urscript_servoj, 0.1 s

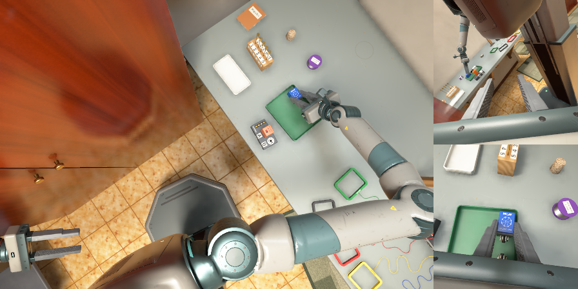R joints 94 110 -132 99 -71 21 -39, 352 -696 43, 57 9 -82, 15 -99 0, 34. L joints 38 87 -65 139 -38 55 -122, 229 198 267, -37 -86 -35, -76 50 -42, 53. Torso joints 780. Camera 242 -289 1091, 8 -3 -100, -44 -90 -1
servoj([1.6320, 1.9192, -2.2977, 1.7258, -1.2437, 0.3621, -0.6864]) # right
rq_move(187) # right
servoj([0.6545, 1.5157, -1.1336, 2.4292, -0.6577, 0.9663, -2.1286]) # left
rq_move(149) # left
set_torso([0.780])

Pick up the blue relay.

servoj([1.5644, 1.9494, -2.1780, 1.7713, -1.2892, 0.4136, -0.6273]) # right
rq_move(207) # right
servoj([0.6300, 1.4585, -1.1490, 2.4319, -0.7401, 0.9071, -2.1906]) # left
